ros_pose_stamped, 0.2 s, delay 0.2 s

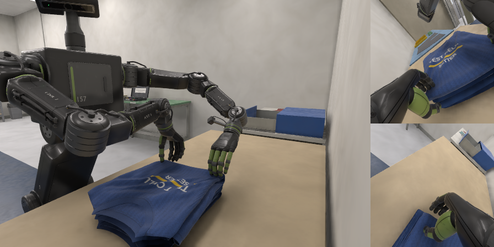R 283 179 892, -1 -21 -98, -1 98 -21, 42, tips 15 19 124, 21 75 126, 4 75 125, -13 75 121, -28 78 109. L 501 178 892, -2 -21 -98, 0 98 -21, 41, tips 15 -19 124, 21 -75 125, 4 -75 125, -12 -76 122, -27 -78 109. Base. Camera 777 -457 1202, -53 83 -21, 84 54 0
right_pose: {position: {x: 0.2831, y: 0.1792, z: 0.8915}, orientation: {x: 0.003, y: -0.995, z: 0.104, w: 0.006}}
right_gripper: {position: 0.0415}
right_thumb: {thumb_x: 0.0151, thumb_y: 0.0185, thumb_z: 0.1244}
right_index: {index_x: 0.0209, index_y: 0.0750, index_z: 0.1255}
right_middle: {middle_x: 0.0037, middle_y: 0.0751, middle_z: 0.1254}
right_ring: {ring_x: -0.0129, ring_y: 0.0755, ring_z: 0.1213}
right_little: {little_x: -0.0280, little_y: 0.0780, little_z: 0.1089}
left_pose: {position: {x: 0.5008, y: 0.1781, z: 0.8918}, orientation: {x: -0.003, y: -0.994, z: 0.106, w: 0.008}}
left_gripper: {position: 0.0411}
left_thumb: {thumb_x: 0.0152, thumb_y: -0.0189, thumb_z: 0.1243}
left_index: {index_x: 0.0209, index_y: -0.0749, index_z: 0.1253}
left_middle: {middle_x: 0.0040, middle_y: -0.0751, middle_z: 0.1252}
left_ring: {ring_x: -0.0123, ring_y: -0.0763, ring_z: 0.1215}
left_little: {little_x: -0.0274, little_y: -0.0778, little_z: 0.1092}
base: {forward: 0.0000, left: 0.0000, turn_left: 0.000}

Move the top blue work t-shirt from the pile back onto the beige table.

right_pose: {position: {x: 0.2833, y: 0.1785, z: 0.8831}, orientation: {x: 0.003, y: -0.995, z: 0.104, w: 0.006}}
right_thumb: {thumb_x: 0.0153, thumb_y: 0.0183, thumb_z: 0.1244}
right_index: {index_x: 0.0209, index_y: 0.0749, index_z: 0.1255}
right_little: {little_x: -0.0280, little_y: 0.0782, little_z: 0.1089}
left_pose: {position: {x: 0.5006, y: 0.1763, z: 0.8817}, orientation: {x: -0.003, y: -0.994, z: 0.105, w: 0.008}}
left_gripper: {position: 0.0421}
left_thumb: {thumb_x: 0.0152, thumb_y: -0.0179, thumb_z: 0.1242}
left_index: {index_x: 0.0209, index_y: -0.0750, index_z: 0.1251}
left_middle: {middle_x: 0.0041, middle_y: -0.0755, middle_z: 0.1252}
left_ring: {ring_x: -0.0124, ring_y: -0.0766, ring_z: 0.1215}
base: {forward: 0.0000, left: -0.0001, turn_left: 0.000}
